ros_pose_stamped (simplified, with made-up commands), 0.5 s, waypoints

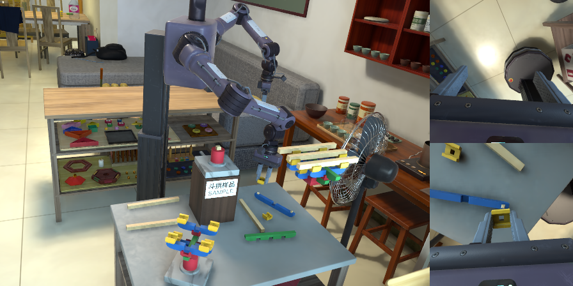R 430 -246 92, -7 -13 -99, -93 36 2, 27. L 397 332 247, 0 0 -100, 0 -100 0, 110. Base. Camera 349 -1644 854, -9 91 -41, 98 14 10
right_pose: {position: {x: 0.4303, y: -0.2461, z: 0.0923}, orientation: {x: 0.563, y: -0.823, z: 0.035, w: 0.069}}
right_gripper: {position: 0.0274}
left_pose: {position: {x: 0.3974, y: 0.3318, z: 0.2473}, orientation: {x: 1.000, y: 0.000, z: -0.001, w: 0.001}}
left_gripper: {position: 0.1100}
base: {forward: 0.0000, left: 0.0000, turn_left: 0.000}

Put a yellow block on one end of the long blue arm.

right_pose: {position: {x: 0.4247, y: -0.2494, z: 0.0575}, orientation: {x: 0.456, y: -0.881, z: 0.057, w: 0.112}}
right_gripper: {position: 0.0002}
left_pose: {position: {x: 0.3981, y: 0.3325, z: 0.2465}, orientation: {x: 1.000, y: 0.000, z: -0.001, w: 0.001}}
base: {forward: -0.0001, left: 0.0000, turn_left: 0.000}
